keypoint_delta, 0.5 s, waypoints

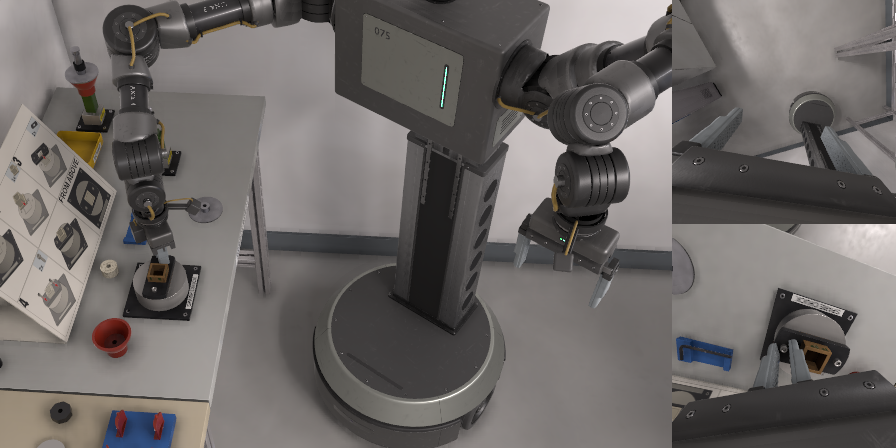R -362 1339 1072, 0 100 0, 44 0 -90, 15. L 323 950 720, 0 100 0, -80 0 60, 110. Camera 1413, 0 76 65, 100 0 0

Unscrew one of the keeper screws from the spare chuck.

R500501500505500486495500514 L500500500
